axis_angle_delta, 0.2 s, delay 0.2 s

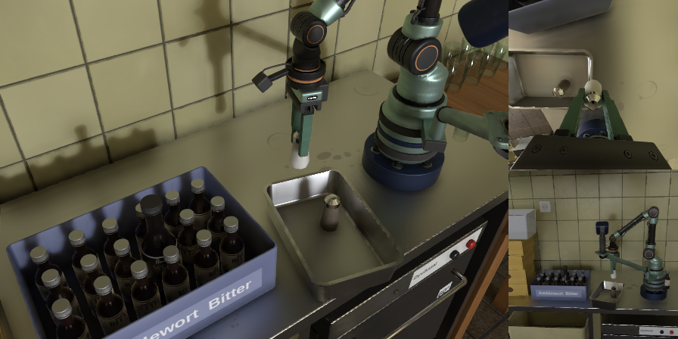R 224 158 147, 0 0 -100, 44 -90 0, 32. Camera 170 902 705, 14 -75 -64, -98 -19 0

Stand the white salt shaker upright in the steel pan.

position: -1.5 6.9 -0.1; rotation: -0.01 0.01 1.00 12.4; gripper: 0.0
